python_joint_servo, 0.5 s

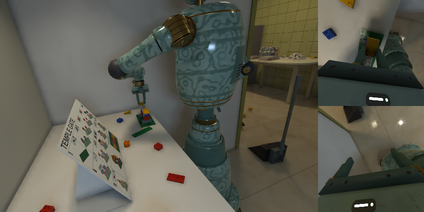R joints -44 9 0 117 134 111 113, 26 -335 732, -34 -30 -89, -62 78 -3, 110. L joints 66 26 -91 96 92 -96 63, 419 95 868, 0 1 -100, -62 -78 0, 30. Torso joints 397. Base. Camera -290 874 1240, 55 -75 -37, -83 -56 -8
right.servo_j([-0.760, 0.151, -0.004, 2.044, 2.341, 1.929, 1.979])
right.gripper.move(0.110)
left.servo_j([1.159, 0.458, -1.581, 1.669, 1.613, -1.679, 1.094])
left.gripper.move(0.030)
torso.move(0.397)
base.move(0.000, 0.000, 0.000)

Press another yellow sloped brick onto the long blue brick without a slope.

right.servo_j([-0.756, 0.152, -0.005, 2.044, 2.339, 1.935, 1.976])
left.servo_j([1.133, 0.445, -1.582, 1.629, 1.582, -1.652, 1.063])
left.gripper.move(0.000)
